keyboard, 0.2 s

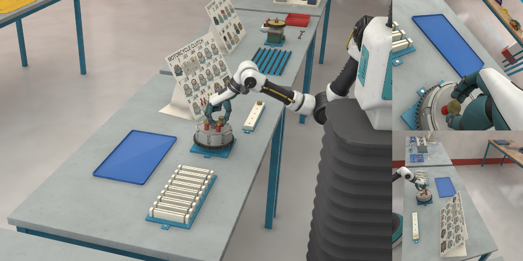R 93 926 1831, 1 100 1, -100 1 0, 25, tips 15 26 124, 24 67 125, 7 66 125, -10 41 62, -22 39 57. Base. Camera 1054, 0 47 88, 100 -1 0

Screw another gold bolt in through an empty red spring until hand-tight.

> d1 w1 q23 ring 0 0 1 little 0 0 2
